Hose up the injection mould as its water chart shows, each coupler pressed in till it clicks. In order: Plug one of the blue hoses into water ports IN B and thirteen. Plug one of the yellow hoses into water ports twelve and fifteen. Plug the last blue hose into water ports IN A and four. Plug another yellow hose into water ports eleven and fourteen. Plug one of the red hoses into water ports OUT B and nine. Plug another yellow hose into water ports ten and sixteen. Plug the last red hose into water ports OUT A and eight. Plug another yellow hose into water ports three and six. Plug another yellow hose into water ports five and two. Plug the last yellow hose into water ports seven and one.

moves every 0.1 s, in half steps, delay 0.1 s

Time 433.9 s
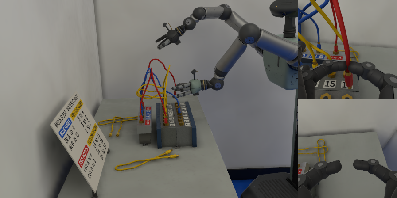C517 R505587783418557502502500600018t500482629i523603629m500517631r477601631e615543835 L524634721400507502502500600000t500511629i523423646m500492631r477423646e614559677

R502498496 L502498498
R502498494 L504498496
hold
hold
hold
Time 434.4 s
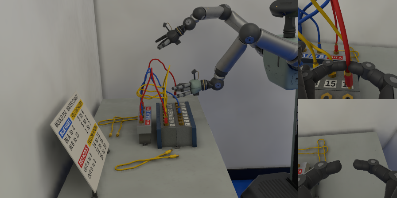C517 R505587783418557502502500600018t500482629i523603629m500517631r477601631e615543835 L524634720400507502502500600000t500511629i523423646m500492631r477423646e614558677

L512504498
L522512495
L524514495
L518514497
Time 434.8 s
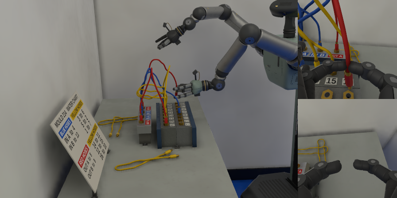C517 R505587783418557502502500600018t500482629i523603629m500517631r477601631e615543835 L526635720400507502502500600000t500511629i523423646m500492631r477423646e614559676

L508512500
L498510500
L496510500
L496510500
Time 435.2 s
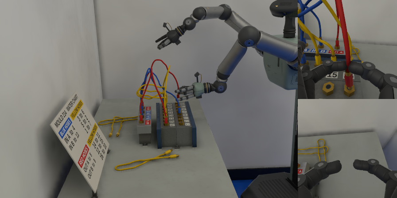C517 R505587783418557502502500600018t500482629i523603629m500517631r477601631e615543835 L527638720400507502502500600001t500511629i523423646m500492631r477423646e612562676

L496510500
L496508500
L498508502
L500510504t500490494m500516489
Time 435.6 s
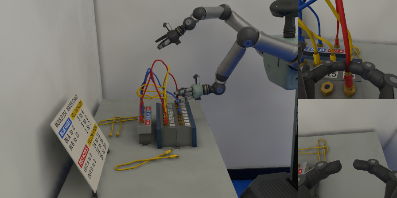C517 R505587783418557502502500600018t500482629i523603629m500517631r477601631e615543835 L526640720400507502502500600001t500510629i523423646m500492631r477423646e612563678

L500512508t500489493m500519487r500499499
L502512512t500487492m500521485
Lt500485490m500523482
Lt500484489m500525480
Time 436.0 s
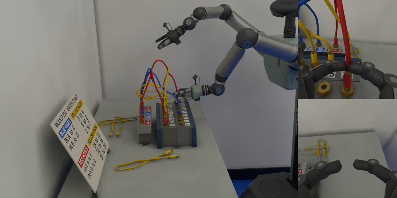C517 R505587783418557502502500600018t500482629i523603629m500517631r477601631e615543835 L525642721400507502502500600000t500510629i523423646m500492631r477423645e611565679

Lt500483487m500527477
hold
hold
L506512500m500527478
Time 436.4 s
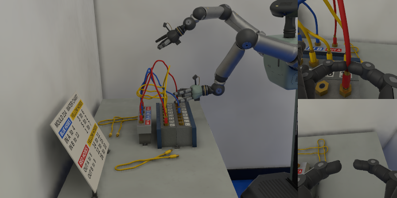C517 R505587783418557502502500600018t500482629i523603629m500517631r477601631e615543835 L525642722400507502502500600000t500510628i523423646m500493630r477422645e611565679

L508518500
L508522500
L506528498
L504534498
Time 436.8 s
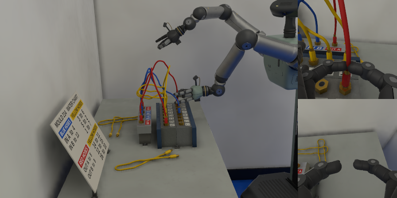C517 R506587783418557502502500600018t500482629i523603629m500517631r477601631e615543835 L526643722400506502502500600000t500510628i523423646m500493630r477422645e610566679

L504536498
L504530498
L504530498
hold
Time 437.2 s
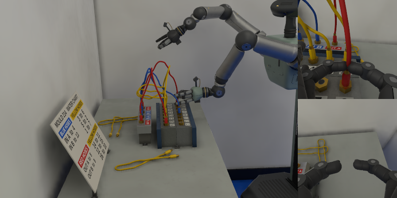C517 R506586783418557502502500600018t500482629i523603629m500517631r477601631e615543835 L526644722400505502502500600000t500509628i523423646m500493630r477422645e609567680

hold
L504514498t500485490i500497498m500525481r500498499
L504502498t500493495i500488493m500513491r500489495
L504500498t500503499i500483490m500499498r500481489
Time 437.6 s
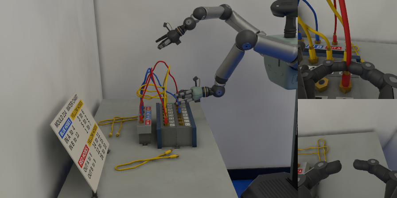C517 R505587783418557502502500600018t500482629i523603629m500517631r477601631e615544834 L526644722400507502502500600000t500510628i523421645m500493630r477421644e610567680

R506496496 L508502498t500506501i500482489m500493500r500483489
R519492481502496498500 L524502499500500500500t500507501i500486490m500492500r500487491
R535490463506492496500 L540500496500500496500t500503501i500491493m500496501r500491493
R550488442510488494500 L544488496499500486500t500504501m500496501
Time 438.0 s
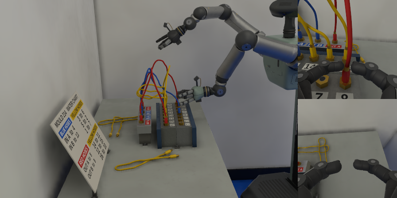C517 R507587780419559500500499600018t500482629i523603629m500517631r477601631e615543834 L528644722400508502502500600012t500515629i523401632m500486630r477401632e610566678

R561488430514486491500 L544480496499500474500t500503500i500497498
R567488421514484489500 L542472496499500466500t500502500e521486431
R567488421514484489500 L538468494498500462500
R567488419514482489500e512472451 L535458485500500460500
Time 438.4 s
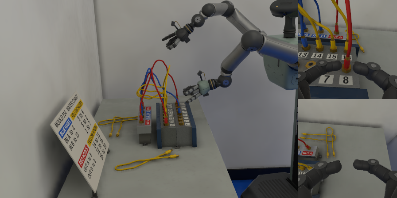C517 R520584765423563498489490599018t500482629i523603629m500517631r477601631e617538828 L537641721404528502502500600017t500518629i523397629m500484631r477398629e613565665

R565488423512482490500e514472451 L531450471501498464500
R561488430510484492500 L522438445501498470500
R554490438510486494500 L513428423503498476500
R540494452508488494500 L504422410505498482500
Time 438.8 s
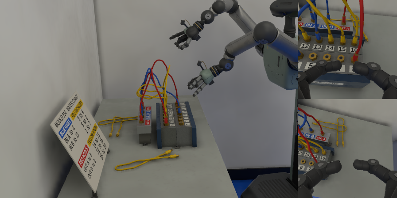C517 R534582750427568494475482595018t500482629i523603629m500517631r477601631e621532819 L543629712414551501501499600017t500518629i523397629m500483631r477398629e624555652

R529496467504492496500 L498422406506496488500
R515496485502496498500 L496418404504496490500
R506498498 L498420406504496490500
L496418404504496490500
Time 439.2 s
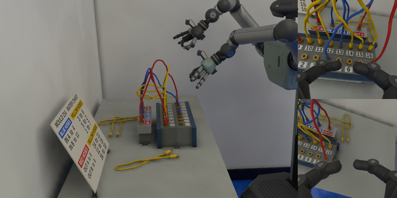C517 R539581743429570493470480593018t500482629i523603629m500517631r477601631e622530814 L543613692419559501498495600017t500518629i523397629m500483631r477398629e641552633

L496420404504496488500e556498460
L496420404504496488500e549494472
L498420406504496490500e537494483
L499426412504496490500e528492491
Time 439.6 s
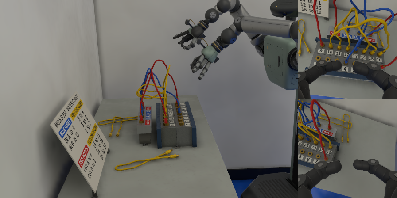C517 R539582743429570493470480593018t500482629i523603629m500517631r477601631e622530814 L542595670424565501495492600017t500518629i523397629m500483631r477398629e654552624

L499436424504496492500
L498448442502496494500
L498462460500498496500
L501482482
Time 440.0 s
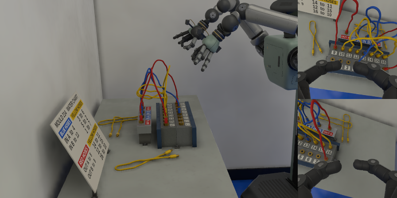C517 R539582743429570493470480593018t500482629i523603629m500517631r477601631e622530814 L542583655428570501492490599017t500518629i523397629m500483631r477398629e659550622

hold
L502498502500498500500
hold
L502498504
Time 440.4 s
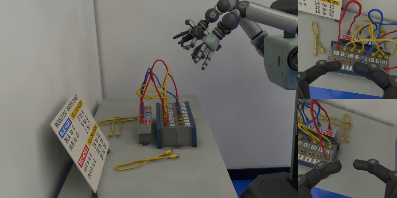C517 R539582743429570493470480593018t500482629i523603629m500517631r477601631e622530814 L542582653429570501491490599017t500518629i523397629m500483631r477398629e659550622

hold
R502498504 L502498506
R502498506 L502498508
hold
hold
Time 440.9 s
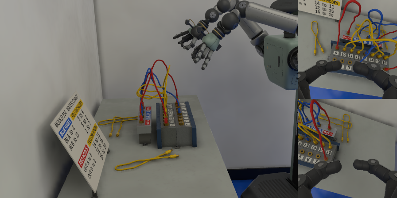C517 R539581744429570493470480593018t500482629i523603629m500517631r477601631e622530815 L542582653429570501491490599017t500518629i523397629m500483631r477398629e659549623

hold
hold
B503500499
B511500497
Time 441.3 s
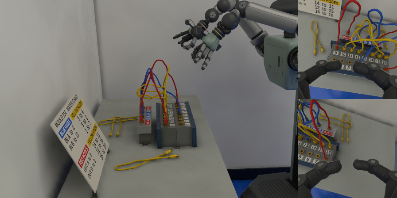C517 R539581744429570493470480593018t500482629i523603629m500517631r477601631e622530815 L542582653428570501491490599017t500518629i523397629m500483631r477398629e659549623

B520501494
B529501492
B537501490
B543501488
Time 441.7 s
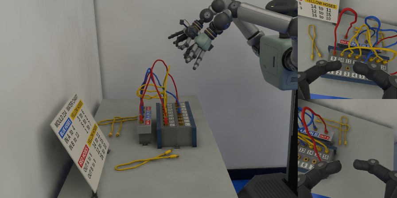C517 R529581745429570494472480594018t500482629i523603629m500517631r477601631e615530814 L530582655429570502493490599017t500518629i523397629m500483631r477398629e649549622

R504498504 B548501486
B552501485
B554501485
B554501485
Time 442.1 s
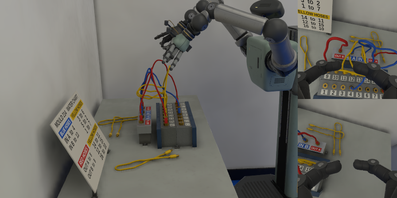C517 R508581750429570497476480595018t500482629i523603629m500517631r477601631e598530815 L505581659429570505497490599017t500518629i523397629m500483631r477398629e624549621

B554500485
B553500485
L502498504 B548501486
B543501487
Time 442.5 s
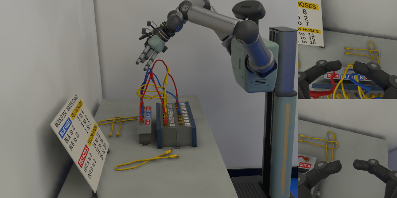C517 R485582755429570500480480596018t500482629i523603629m500517631r477601631e578530817 L478582665429570509502490599017t500518629i523397629m500483631r477398629e595549622

B536501490
B528501492
B520501494
B511500497
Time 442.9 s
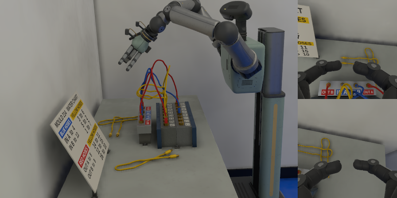C517 R471582759429571502483480596018t500482629i523603629m500517631r477601631e565530818 L461582670429570511505490599017t500518629i523397629m500483631r477398629e575549623

hold
hold
hold
hold
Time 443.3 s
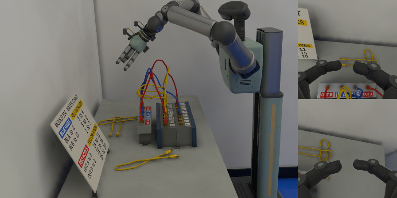C517 R470581760429570503483480597018t500482629i523603629m500517631r477601631e562530819 L460581670429570511505490599017t500518629i523397629m500483631r477398629e572549623

hold
hold
hold
hold
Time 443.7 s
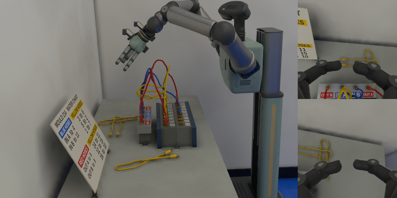C517 R469582760429571503483480597018t500482629i523603629m500517631r477601631e562530818 L459582670429570511505490599017t500518629i523397629m500483631r477398629e572549623

hold
hold
R500518492500500490500
R499540480499500478500
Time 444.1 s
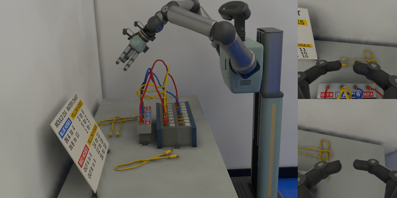C517 R470582760430571503483480597018t500482629i523603629m500517631r477601631e562530819 L460582670429570511505490599017t500518629i523397629m500483631r477398629e572549623

R497562468501500466500e468514439
R496574462500502460500e465516421
R498584460500502458500e455532418
R498592462498502460500
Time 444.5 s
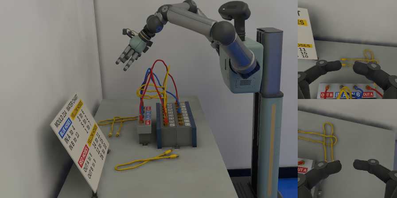C517 R469596752450587504479484597018t500482629i523603629m500517631r477601631e556533807 L460582670429570511505490599017t500518629i523397629m500483631r477398629e572549623

R497602470499500464500
R497606478499500468500
R499612484499500474500
R501616486501500478500
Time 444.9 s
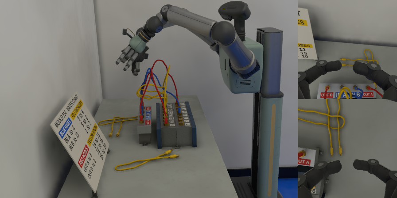C517 R468619745475597504476490597018t500482629i523603629m500517631r477601631e545544793 L460582670429570511505490599017t500518629i523397629m500483631r477398629e572549623

R502620490501500482500
R502620494499500484500
R502614496497500486500
R502602498500500488500
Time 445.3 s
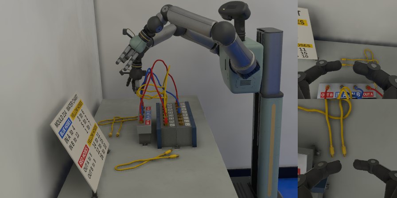C517 R468646743489599504475493597018t500482629i523603629m500517631r477601631e537559786 L460582670429570511505490599017t500518629i523397629m500483631r477398629e572549623

R502578498500500492500
R502552498500500494500
R502526502
hold
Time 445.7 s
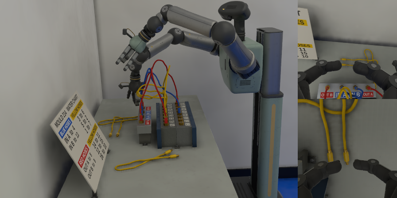C517 R468661742496600504475495597018t500482629i523603629m500517631r477601631e533571782 L460582670429570511505490599017t500518629i523397629m500483631r477398629e572549623

hold
hold
R502520500
R500544500500498500500
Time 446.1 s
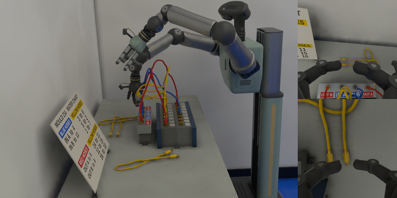C517 R468662742495600504475495597018t500482629i523603629m500517631r477601631e532571782 L460582670429570511505490599017t500518629i523397629m500483631r477398629e572549623

R500558500500496500500
R500558500
R502552502e490548498
R502546502500498502500e490550500
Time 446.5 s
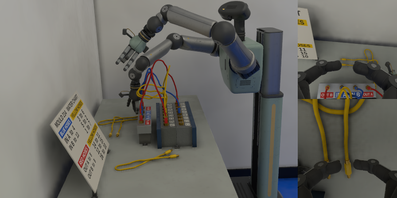C517 R468675742496600504473495596018t500482629i523603629m500517631r477601631e531578781 L460582670429570511505490599017t500518629i523397629m500483631r477398629e572549623

R502540504
R504532502500500500500
R504520502
hold
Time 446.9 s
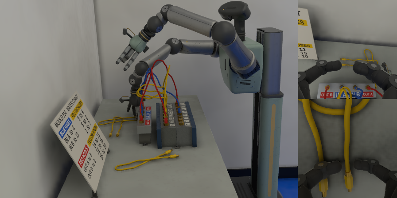C517 R467681742495600504473495596017t500482628i523603629m500517631r477601631e529585781 L460581670429570511505490599017t500518629i523397629m500483631r477398629e572549623

hold
Rt500499502
hold
R504508502
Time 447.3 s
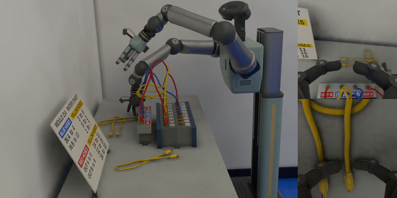C517 R467681742496600503473496596017t500482628i523603629m500517631r477601631e529586782 L460582670429570511505490599017t500518629i523397629m500483631r477398629e572549623

R504506502t500502501m500498500r500501499
Rt500505501m500495500
Rm500495500
Rt500500501m500495500r500502498
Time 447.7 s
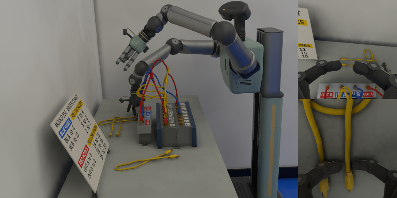C517 R467681742496600503472496596013t500484629i523603629m500514631r477600631e529586782 L460582670429570511505490599017t500518629i523397629m500483631r477398629e572549623

Rt500499500m500495500
Rm500495500
Rm500495500
Rm500495500
